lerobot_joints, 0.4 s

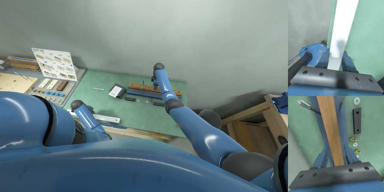R joints -21 42 53 0 -96 -69, 632 -5 135, 0 0 -100, -100 1 0, 54. L joints 54 1 97 0 -98 -144, 294 509 31, 0 0 -100, 100 0 0, 40. Torso joints 804. Base. Camera 97 12 854, 50 9 -86, 17 -99 0
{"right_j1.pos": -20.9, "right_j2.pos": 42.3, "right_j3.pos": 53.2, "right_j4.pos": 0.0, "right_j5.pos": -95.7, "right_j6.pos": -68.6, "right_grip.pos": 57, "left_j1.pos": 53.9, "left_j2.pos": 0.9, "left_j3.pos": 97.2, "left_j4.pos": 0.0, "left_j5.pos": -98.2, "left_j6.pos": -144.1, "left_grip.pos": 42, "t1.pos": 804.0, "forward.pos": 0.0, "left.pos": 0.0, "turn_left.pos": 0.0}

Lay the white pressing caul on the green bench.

{"right_j1.pos": -21.1, "right_j2.pos": 43.2, "right_j3.pos": 47.7, "right_j4.pos": 0.0, "right_j5.pos": -91.0, "right_j6.pos": -68.4, "right_grip.pos": 57, "left_j1.pos": 53.9, "left_j2.pos": 0.9, "left_j3.pos": 95.3, "left_j4.pos": 0.0, "left_j5.pos": -96.3, "left_j6.pos": -144.1, "left_grip.pos": 32, "t1.pos": 804.1, "forward.pos": 0.1, "left.pos": 0.1, "turn_left.pos": 0.0}
